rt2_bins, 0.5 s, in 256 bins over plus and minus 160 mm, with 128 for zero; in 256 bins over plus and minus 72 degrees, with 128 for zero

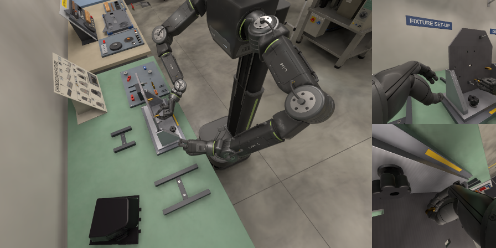R 516 59 963, 100 5 0, -4 77 -64, 2, tips 12 31 103, 21 46 105, 5 46 105, -8 36 47, -18 35 43. L 445 314 1033, 30 -73 -61, -89 2 -46, 30, tips 12 -18 104, 20 -61 106, 5 -61 106, -8 -34 55, -18 -33 50. Base. Camera 518 687 1701, -13 -56 -82, -92 37 -11

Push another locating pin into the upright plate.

0 121 128 128 128 128 128 255 129 127 128 128 128 128 128 128 128 128 128 128 128 128 128 129 128 127 128 128 128 159 128 128 128 128 128 128 128 128 128 128 128 128 128 128 128 128 128 128
